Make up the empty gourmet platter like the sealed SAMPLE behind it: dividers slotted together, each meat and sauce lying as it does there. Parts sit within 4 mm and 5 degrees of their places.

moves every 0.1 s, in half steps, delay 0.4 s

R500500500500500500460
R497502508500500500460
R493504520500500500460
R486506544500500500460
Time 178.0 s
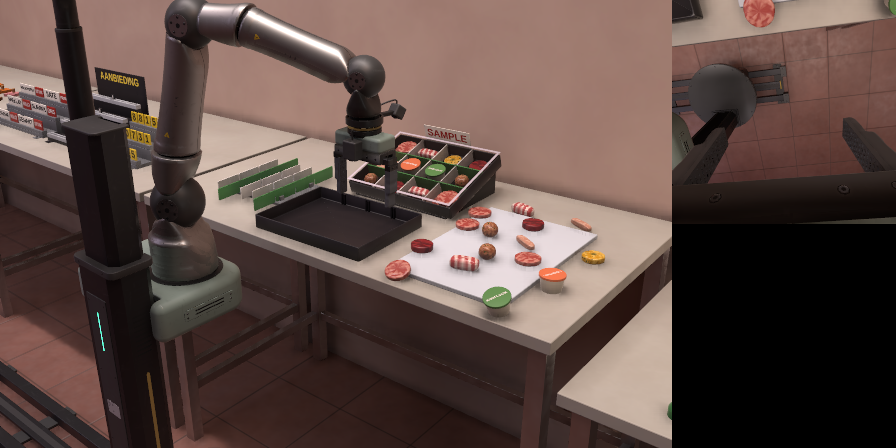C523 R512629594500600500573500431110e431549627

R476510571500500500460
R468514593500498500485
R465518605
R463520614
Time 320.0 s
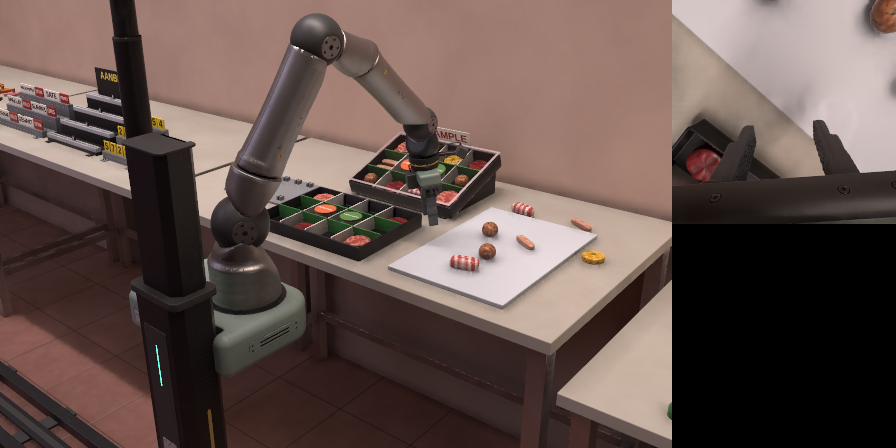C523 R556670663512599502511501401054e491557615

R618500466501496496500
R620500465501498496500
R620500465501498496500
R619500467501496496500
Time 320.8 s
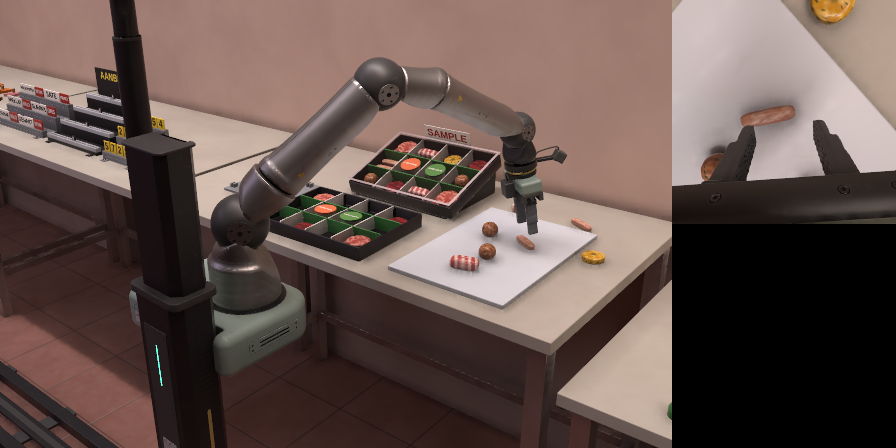C523 R608670648517598503517501401054e520577610

R577542481500498497500
R549544490
R523536495
R507518500
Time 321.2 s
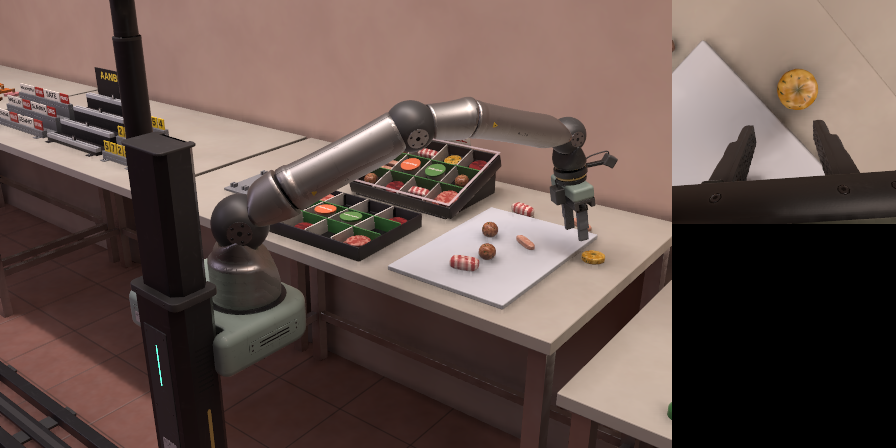C523 R633672640519598504519501402054e535598610

R502508501
hold
hold
R500498500500500500509
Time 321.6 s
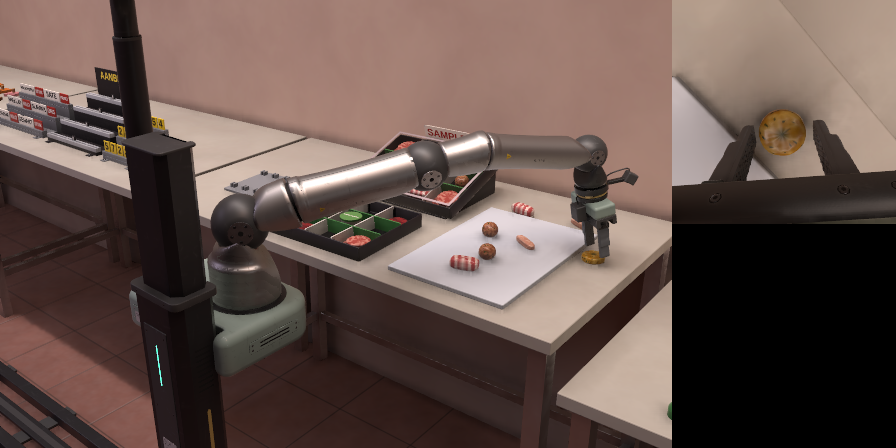C523 R642680637520598504519500402054e542620614

R499502502
R498506503
R499510502
R500510500
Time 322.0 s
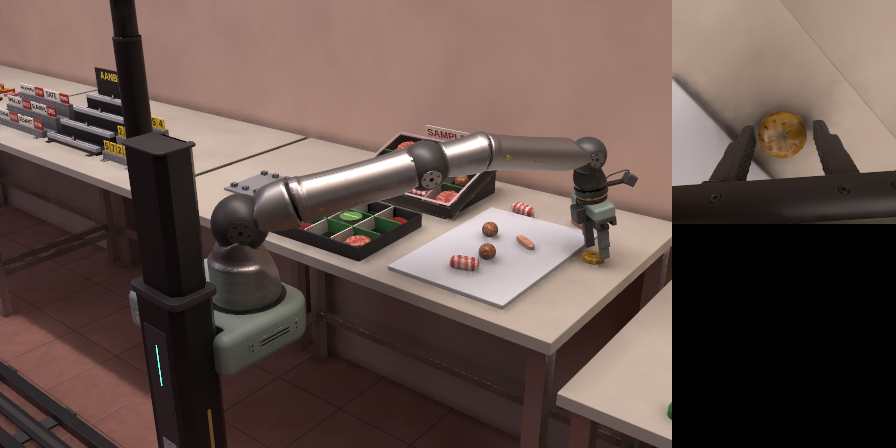C523 R642681638520598504519500402055e542620614

R500510500
R500508500
R500510500
R500512500
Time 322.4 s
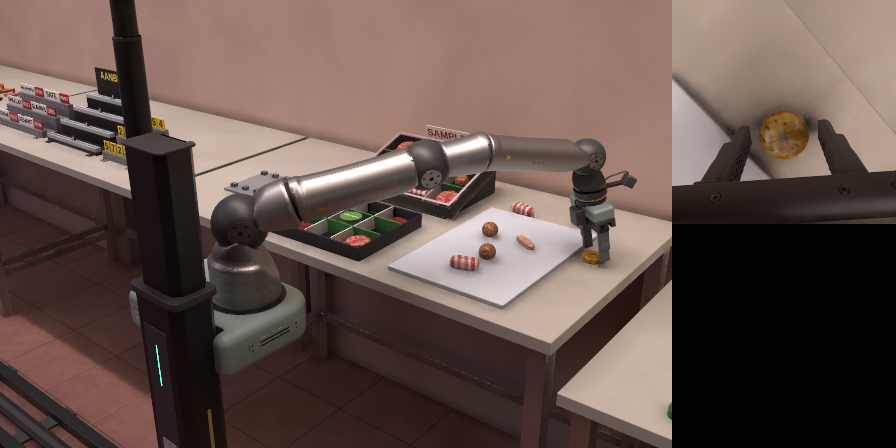C523 R642682638520598504519500402063e542620614

R500508500
hold
hold
R500500500498500499497
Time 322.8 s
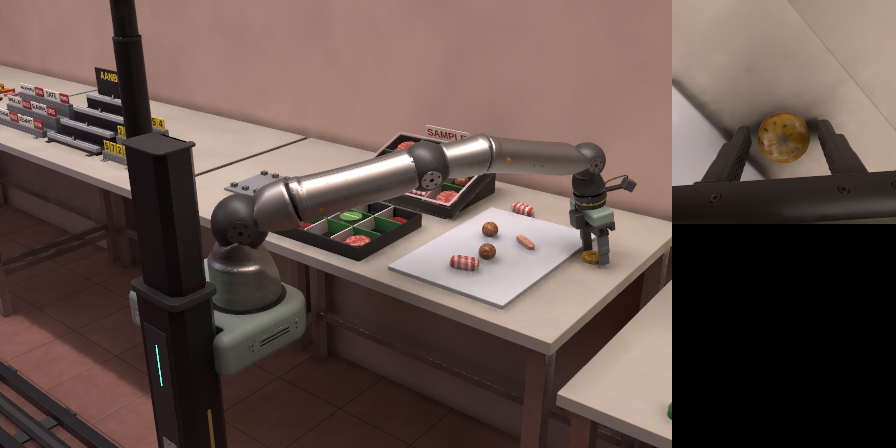C523 R642685638520598504519500402063e542620614

R500500500498500499496
R500500500500500500497
R500500500
R500500500500500500497
hold
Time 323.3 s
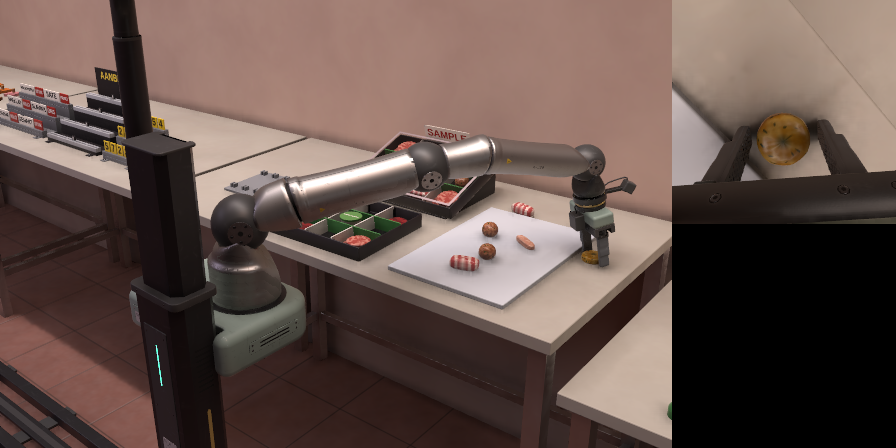C523 R642685638520598504519500402060e542620614

R500500500500500500497
hold
R500500500500500500497
hold
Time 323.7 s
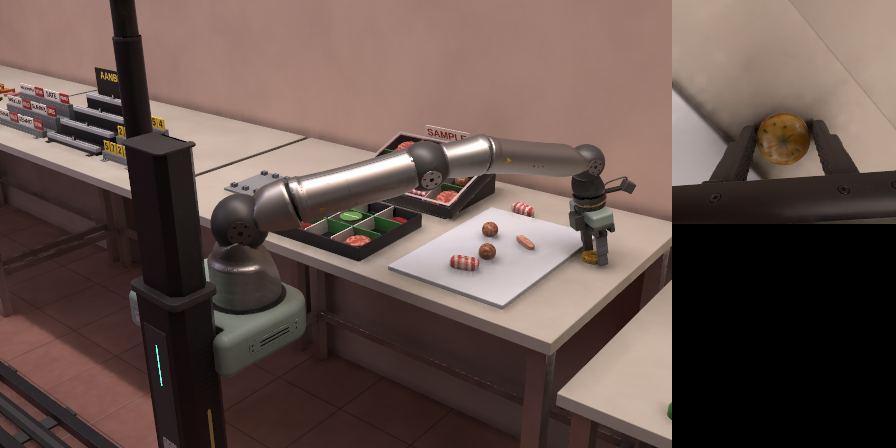C523 R642685638520598504519500402054e542620614

R500500500500500500497
hold
hold
hold
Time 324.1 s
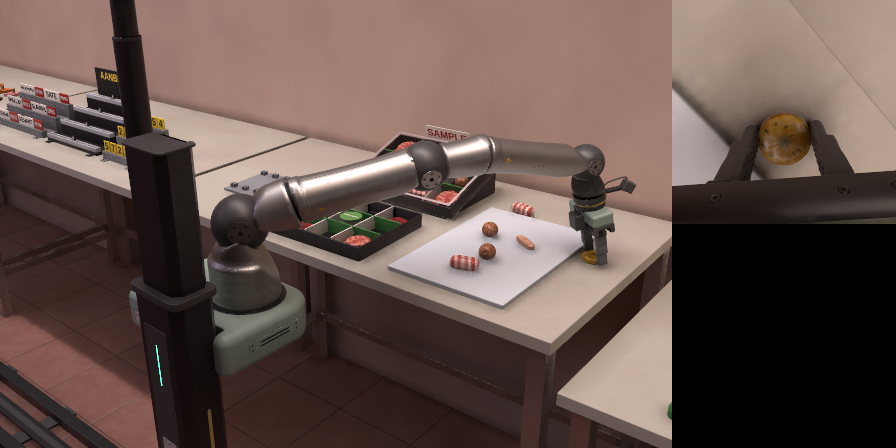C523 R642685638520598504519500402049e542620614

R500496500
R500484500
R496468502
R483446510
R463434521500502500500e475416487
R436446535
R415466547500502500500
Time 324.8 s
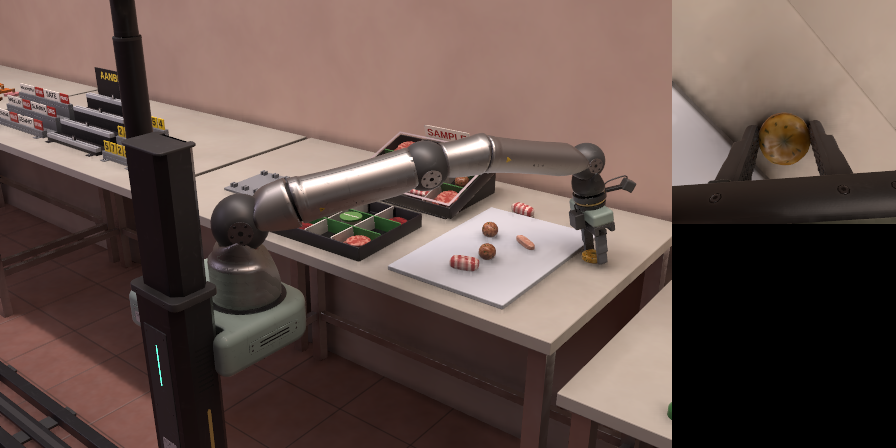C523 R642684638520598504519500402047e542620614

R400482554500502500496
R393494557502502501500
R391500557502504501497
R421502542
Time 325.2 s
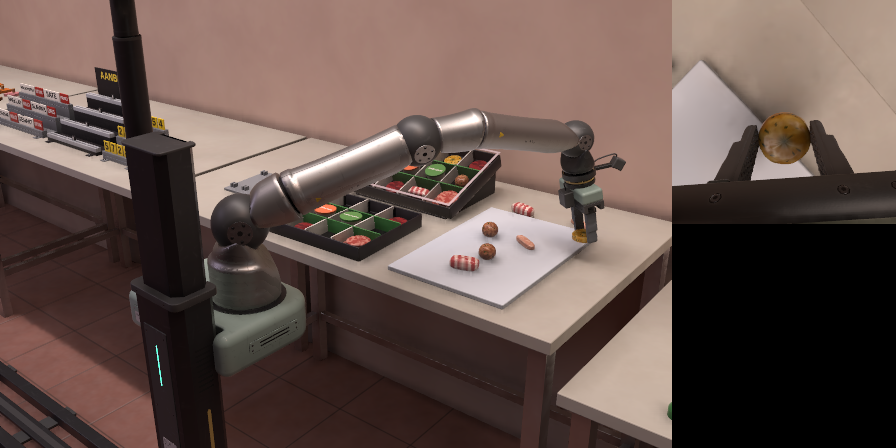C523 R634672642521598504519500402049e537603612

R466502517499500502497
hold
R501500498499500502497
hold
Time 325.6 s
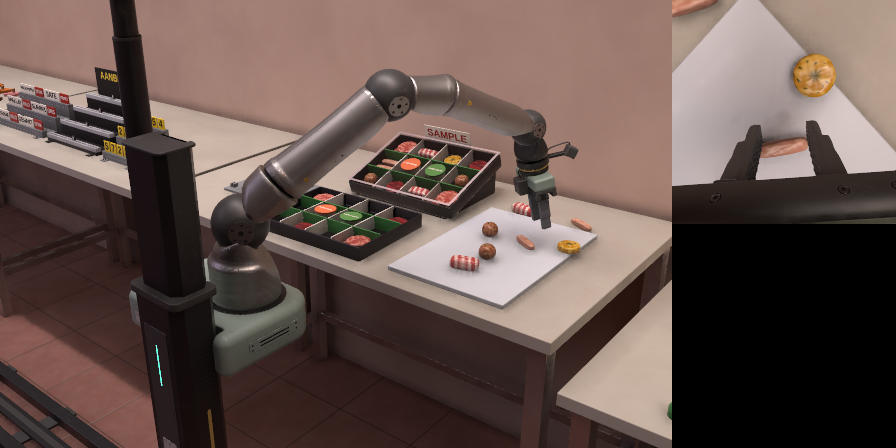C523 R611670655521598504516500401042e523581614

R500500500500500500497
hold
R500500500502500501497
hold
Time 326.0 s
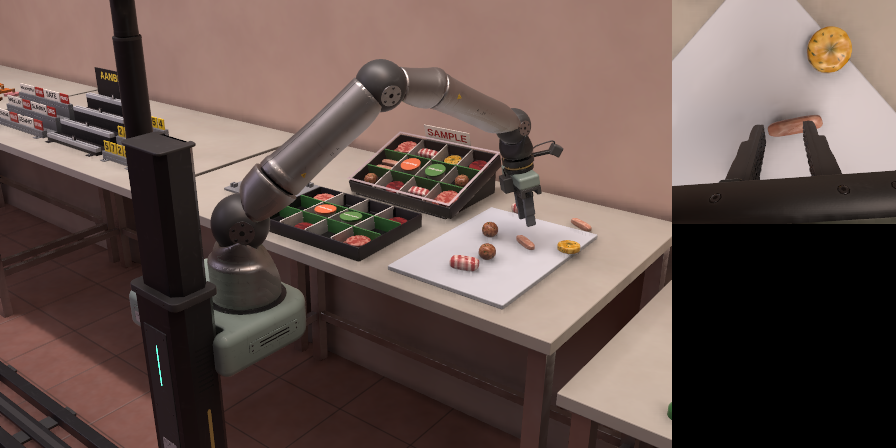C523 R607670657521598503516500401036e521579615

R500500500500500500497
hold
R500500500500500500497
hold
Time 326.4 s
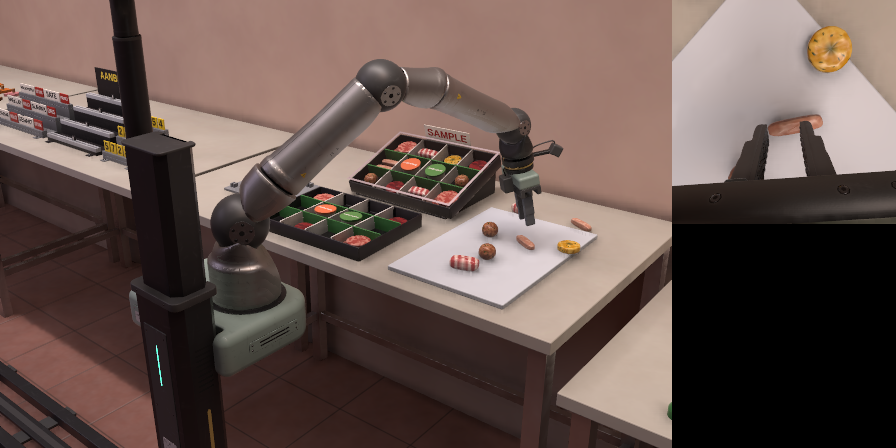C523 R607670657521598503516500401030e521579615

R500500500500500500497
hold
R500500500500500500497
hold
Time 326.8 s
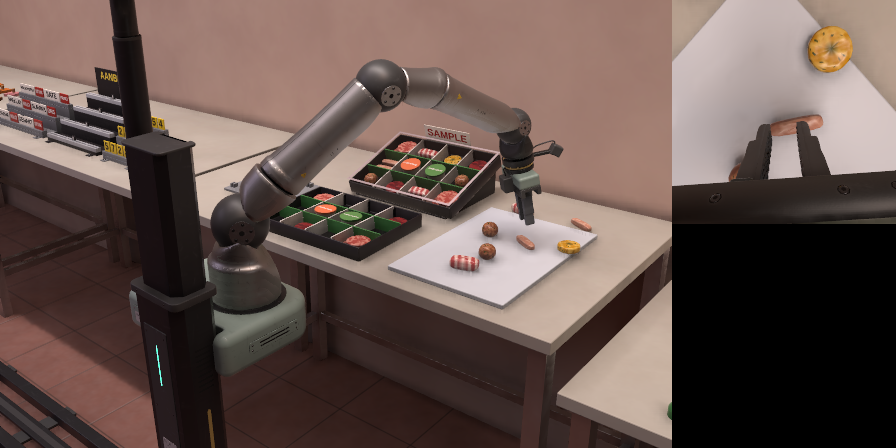C523 R607670657521598503516500401024e521579615

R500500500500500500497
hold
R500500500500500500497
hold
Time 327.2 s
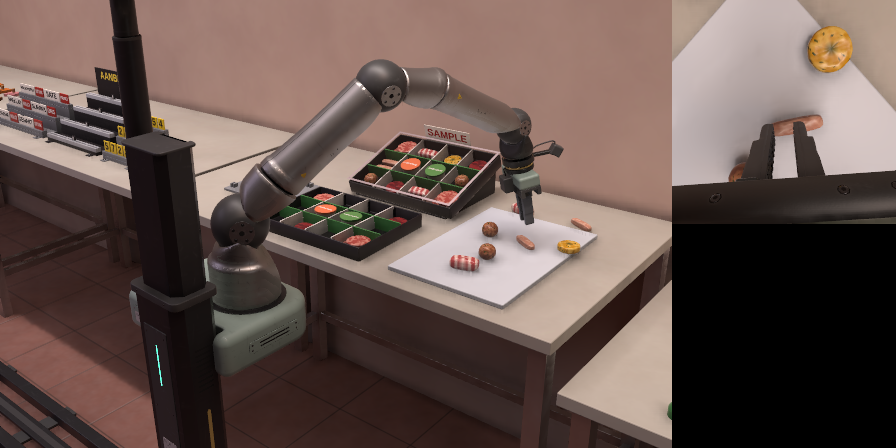C523 R607670657521598503516500401018e521579615

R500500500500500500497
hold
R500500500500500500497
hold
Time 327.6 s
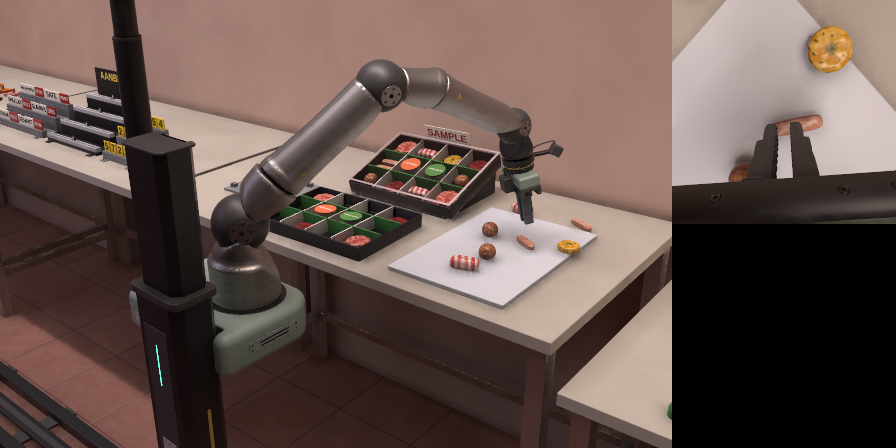C523 R607670657521598503516500401012e521579615

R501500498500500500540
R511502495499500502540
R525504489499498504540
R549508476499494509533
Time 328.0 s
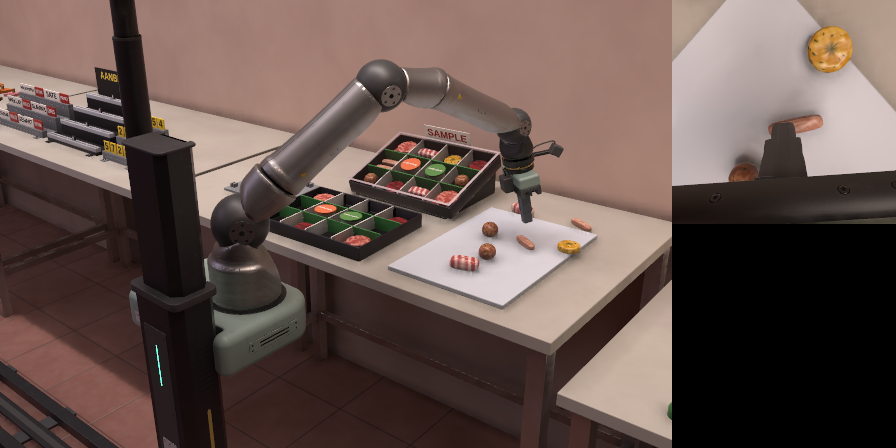C523 R607670657521598503516500401000e521579615

R567510464498490513500
R574516464497490515500
R571520465496492512500
R554522472499494509500
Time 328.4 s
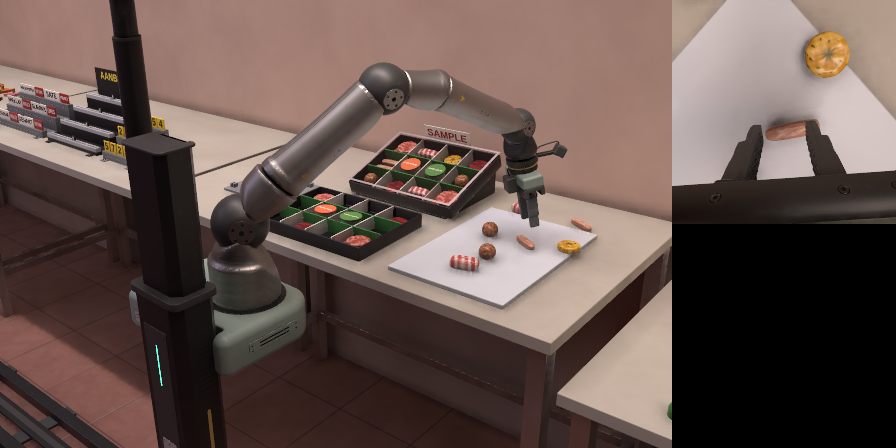C523 R609670656519598503517500401040e523582615

R532524483
R513516495
R506506499498500499500
hold
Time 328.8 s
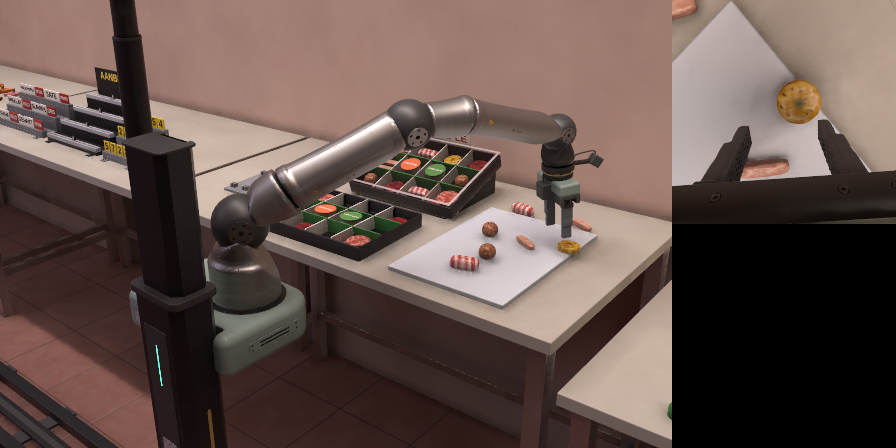C523 R625673648509600502523500403063e536602615

hold
R500500500
hold
hold
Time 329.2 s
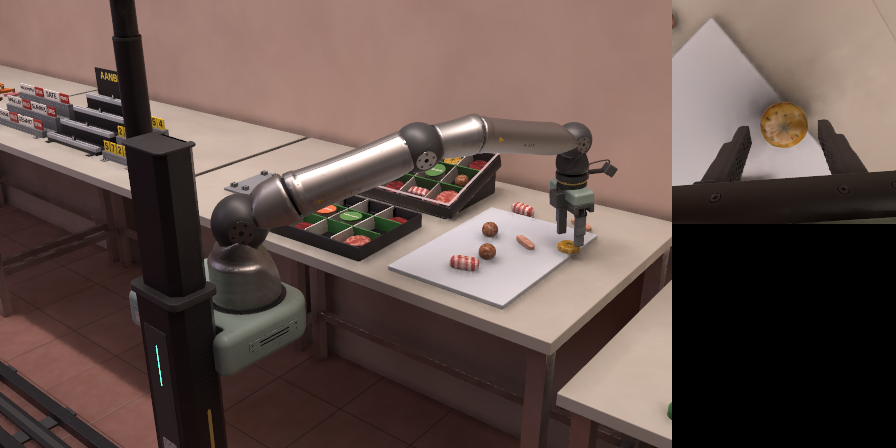C523 R629677646507600502525500403063e539611617

R501500498
hold
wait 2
R499504502
R499508502
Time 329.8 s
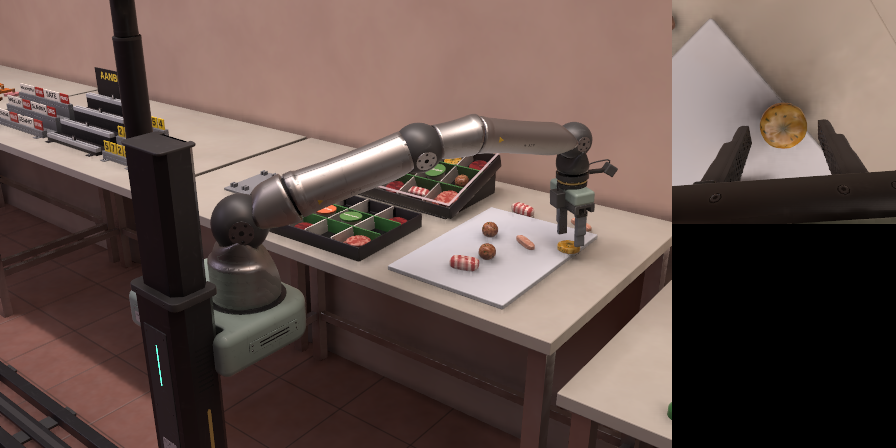C523 R629677646507600502525500403063e539611617

R499510502
R500512500
R500510500
R500508500
R500508500
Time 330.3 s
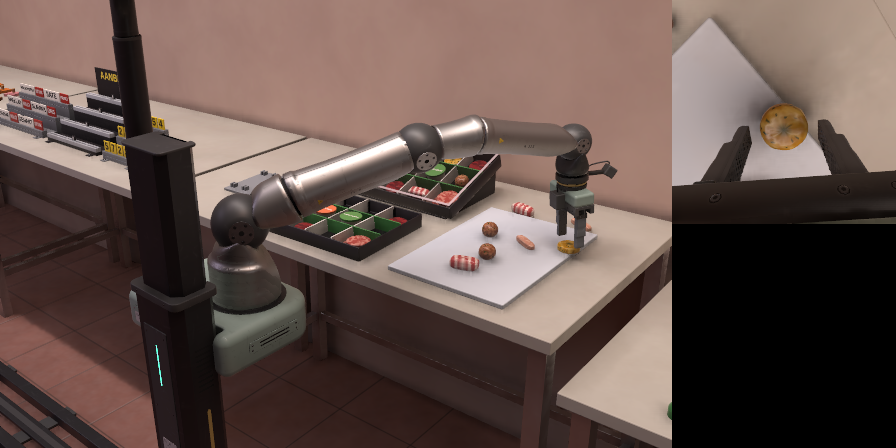C523 R629678646507600502525500403063e539611617

R500510500
R500510500
R500510500
R500508500
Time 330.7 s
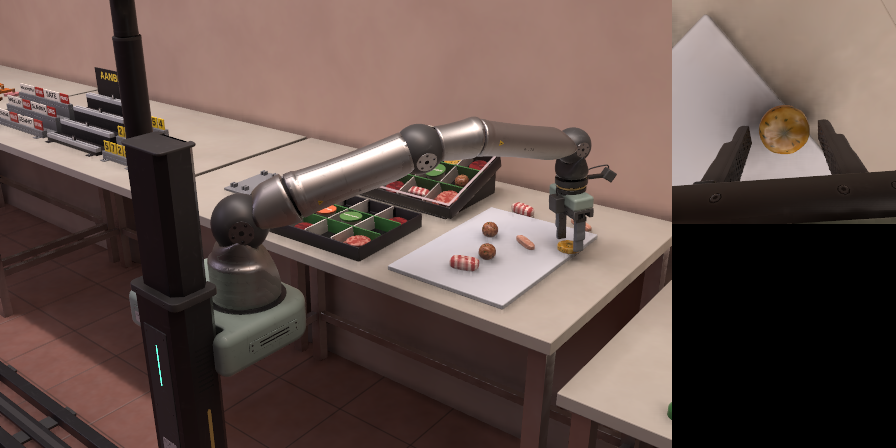C523 R629680646507600502525500403063e539612617

hold
hold
R500500500500500500497
R500500500500500500496
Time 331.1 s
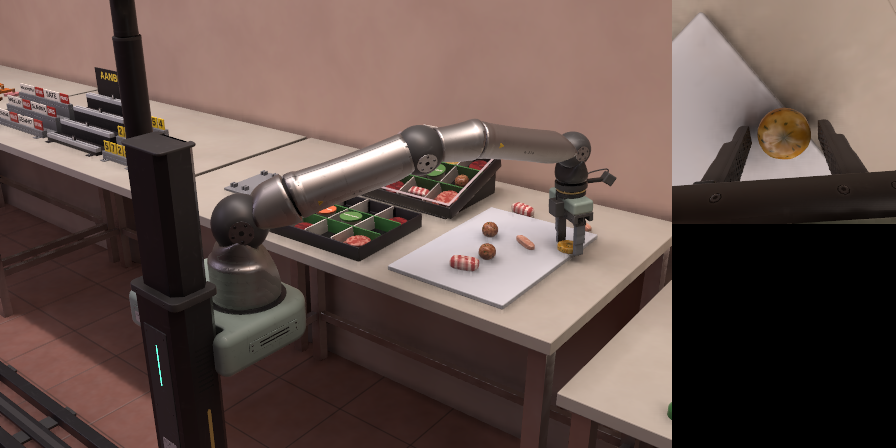C523 R629682646507600502525500403063e540612616

R500500500500500500497
hold
R500500500500500500497
hold
R500500500500500500497
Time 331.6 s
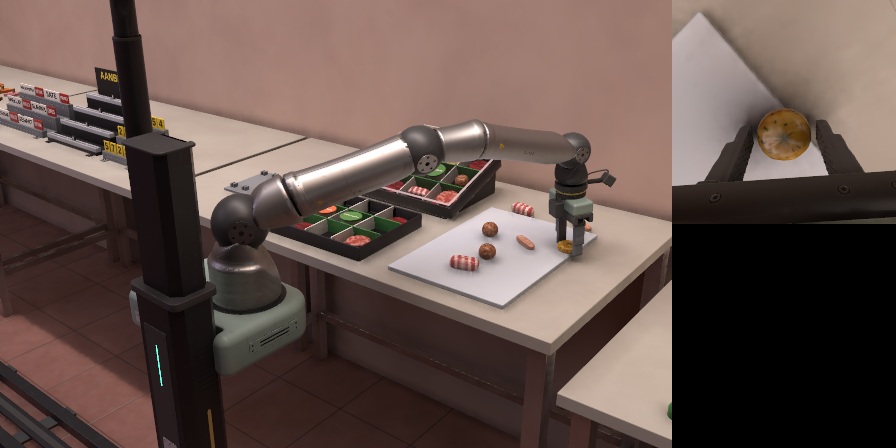C523 R629683646507600502525500403059e540613616

hold
R500500500500500500497
hold
R500500500500500500497
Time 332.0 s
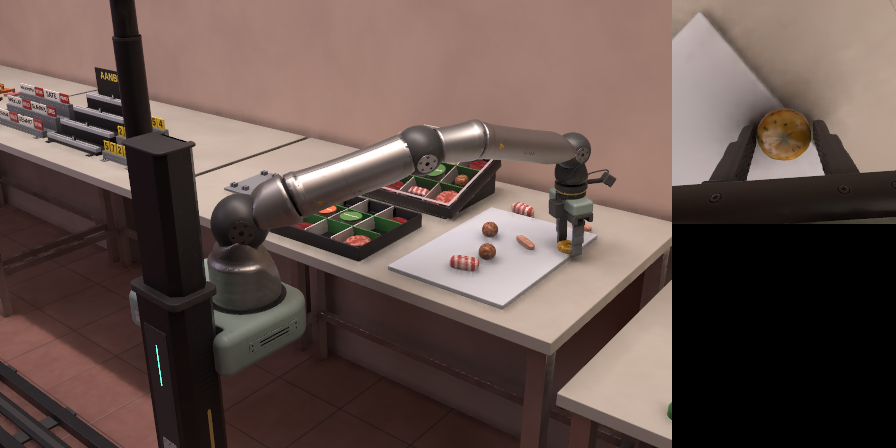C523 R629683646507600502525500403054e540613616

hold
hold
hold
hold
R500492500
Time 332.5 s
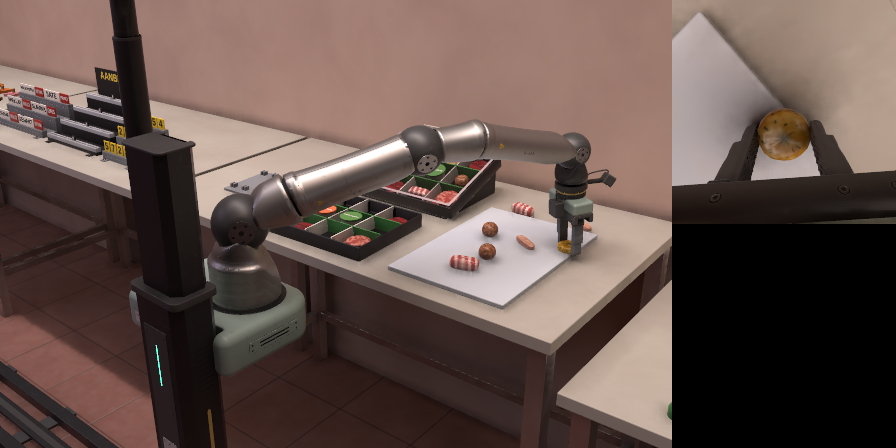C523 R629683646507600502525500403047e540613616

R500480500
R485462507
R466448517
R438450532500502500500
R413466546500504500500
R399482553500504500500e443406497
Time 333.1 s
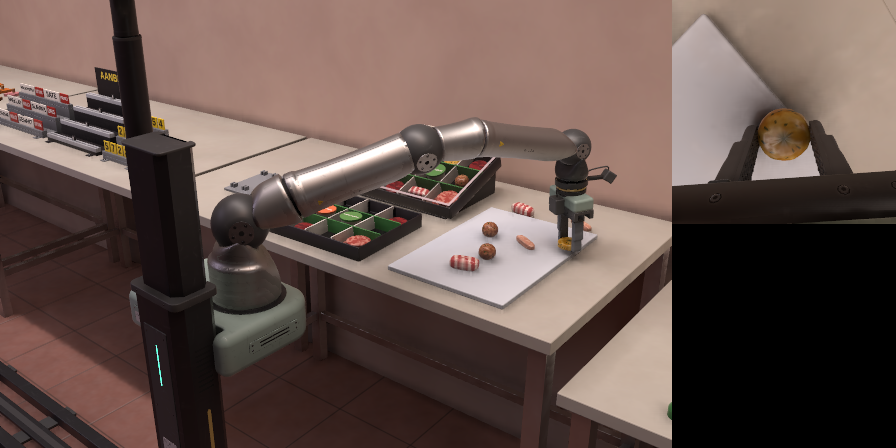C523 R629680646507600502525500403047e540612617

R395492555500504500500
R395500555502506501500
R393500557500506503500
R395500555500504503500
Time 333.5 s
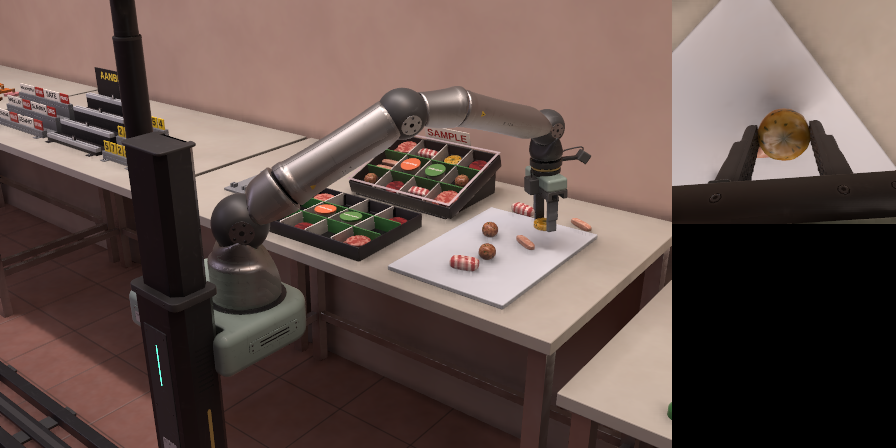C523 R613671654507600501523500403047e531593616

R395500555500504500500
R395500555500506500500
R393500557499506502500
R395500555499506502500e454470519
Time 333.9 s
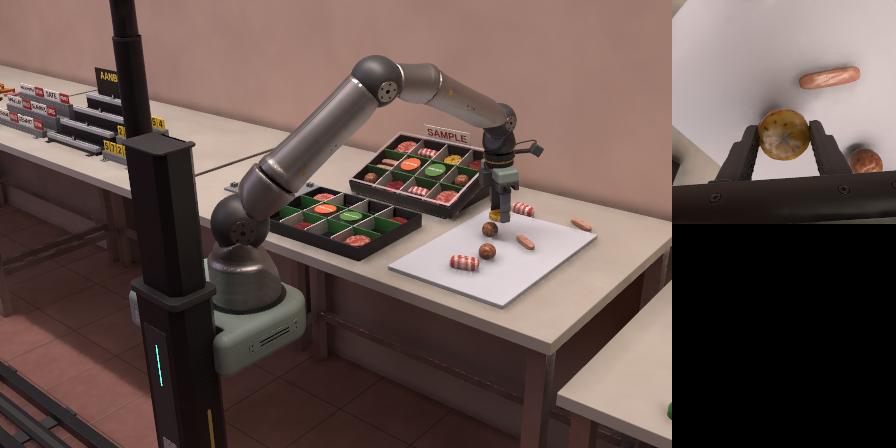C523 R590670667507600501519500402047e519578618

R395500555500506500500e457474516
R395500555502504501500e454478519
R395500555500504503500e454480524
R395500555500504500500e457484526
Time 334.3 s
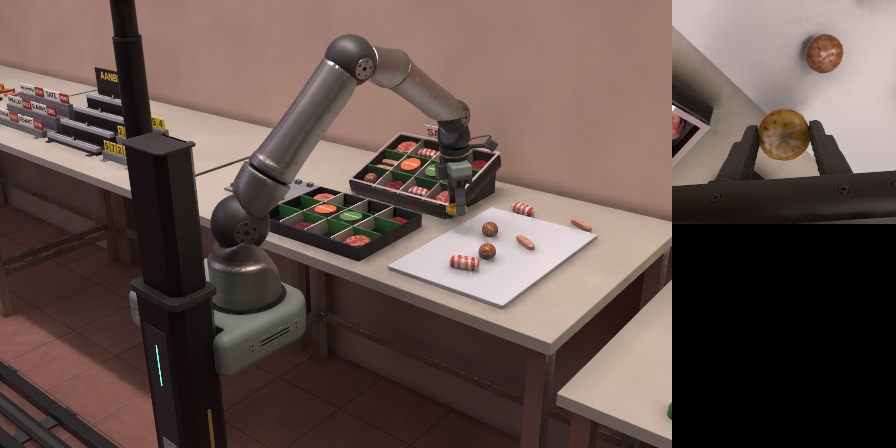C523 R567670679507600501515500401047e506568623

R396500556500504500500
R403502551500504500500
R412508545
R434512534
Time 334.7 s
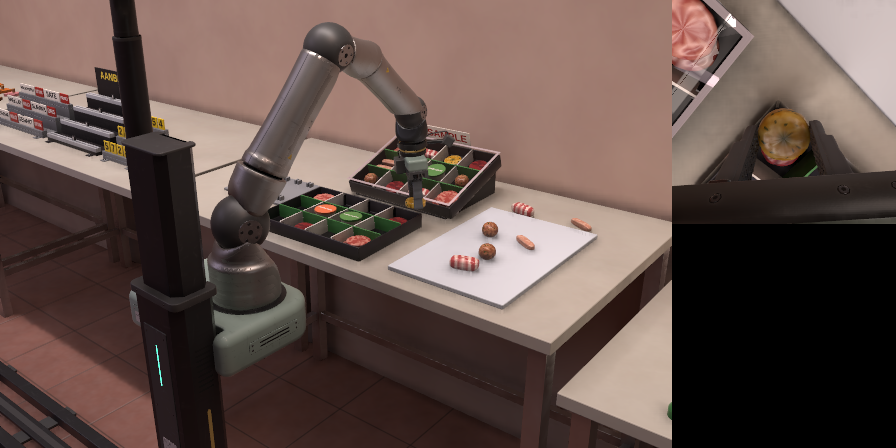C523 R543670691507600501511500401047e496563628

R461514521500502503500
R483510510
R495504504500500500500
hold
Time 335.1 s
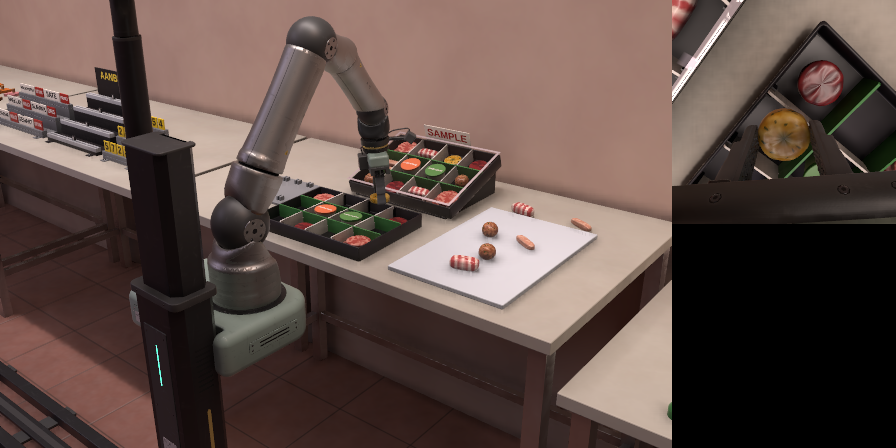C523 R523671702508600501509500400047e488561634

R500500500
hold
R500508500
R501524498
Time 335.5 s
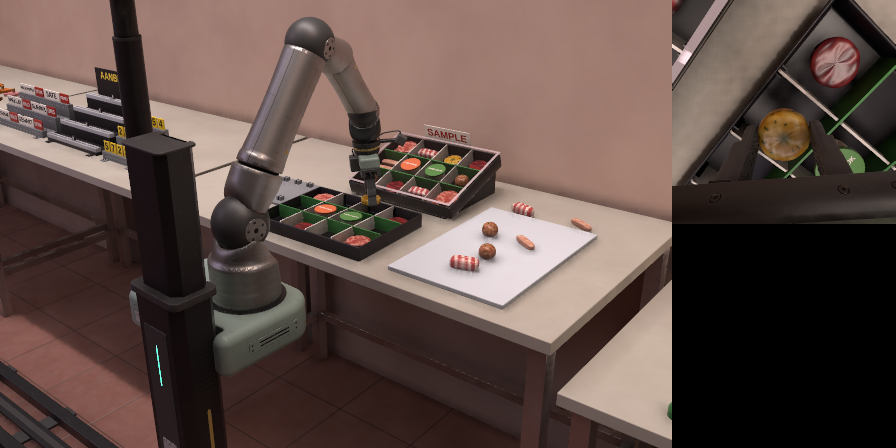C523 R519673704507600501508500400047e487562636

R501538498
R501544498
R501540498
R500528500
R500514500
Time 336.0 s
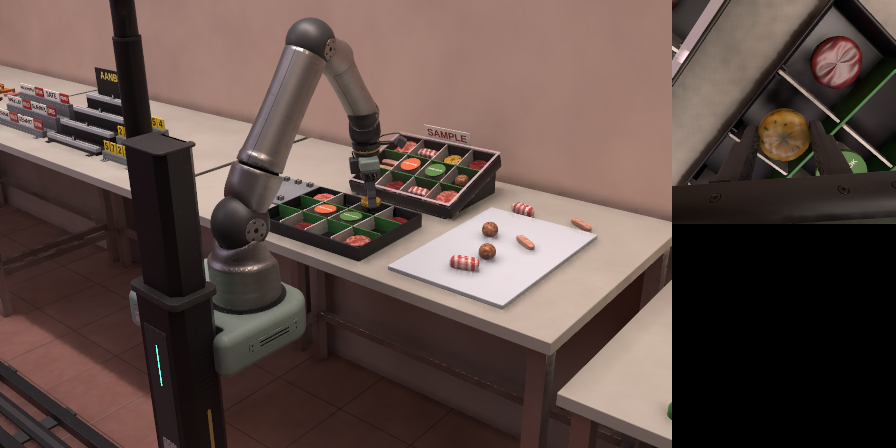C523 R519676704507600501508500400047e488562637

hold
hold
R500500500500500500505
hold
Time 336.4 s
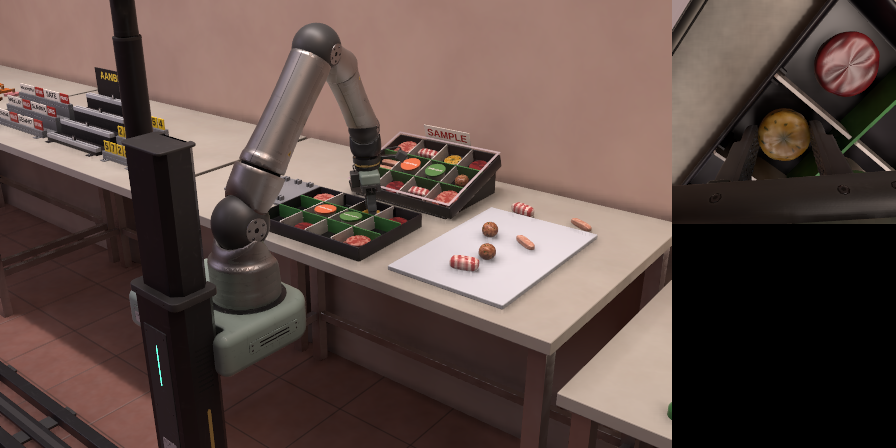C523 R520684704507600501508500400047e490565640

hold
R500492500
R500478500
R503458500
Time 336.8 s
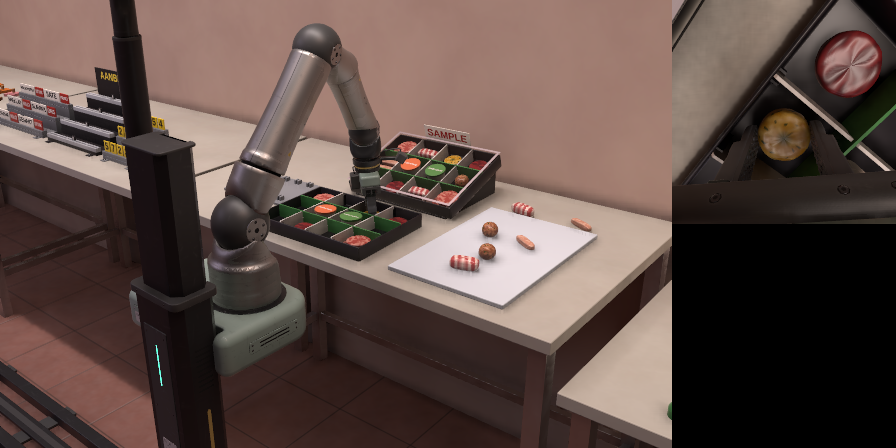C523 R520685704507600501508500400052e490565641

R506440499
R525444486499496502500
R556460469499494502500e518492464
R587476456500492503500
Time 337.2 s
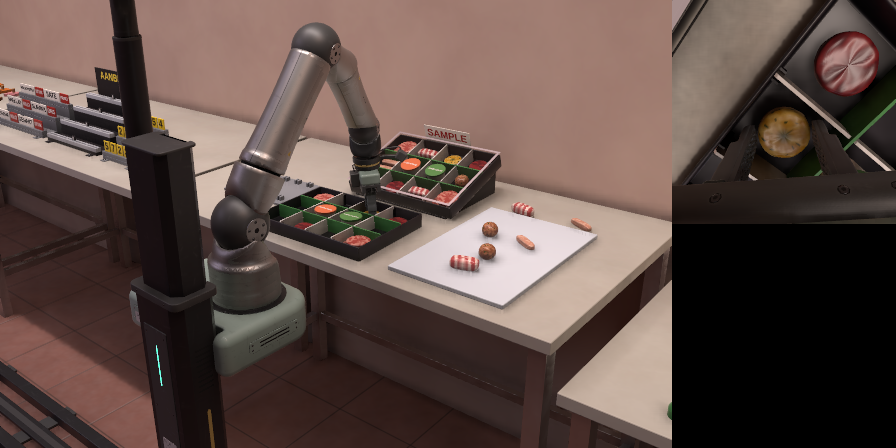C523 R520682704507600501508500400052e490565640

R602488450499490504500
R607496446498486503500
R608500444498486503500
R608500444500486503500
